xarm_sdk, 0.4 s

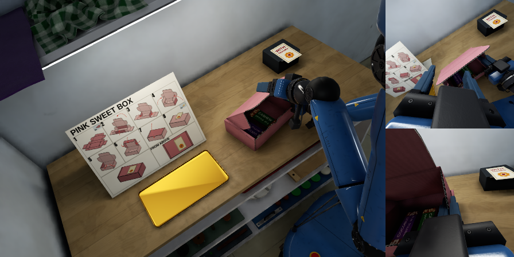R 481 -74 98, 98 -1 -19, -1 -100 -1, 6. L 422 66 266, 78 -17 -60, -53 -67 -51, 69. Base. Camera 29 568 927, 56 -28 -78, -65 -74 -19
right.set_servo_cartesian([480.9, -73.5, 98.1, -176.2, -78.9, -4.3])
right.set_gripper_position(56)
left.set_servo_cartesian([421.6, 65.7, 265.7, -139.5, -38.3, -66.3])
left.set_gripper_position(626)
base.move(0.0, 0.0, 0.0)

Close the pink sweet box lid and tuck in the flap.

right.set_servo_cartesian([481.3, -73.6, 97.7, -176.3, -78.9, -4.2])
right.set_gripper_position(0)
left.set_servo_cartesian([465.1, 46.0, 281.9, -143.7, -15.7, -80.0])
base.move(-0.1, -0.1, 0.0)
